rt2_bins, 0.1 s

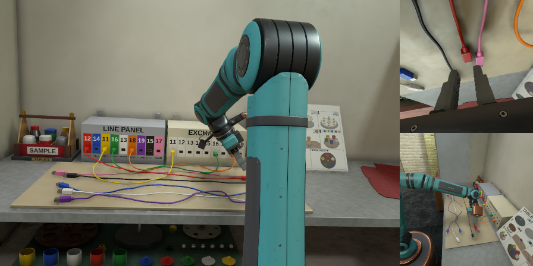R 680 -191 64, -10 -56 -82, 99 -17 0, 22. Camera -344 260 381, 94 -27 -19, -26 -96 6

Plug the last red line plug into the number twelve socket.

0 125 126 124 128 128 128 204
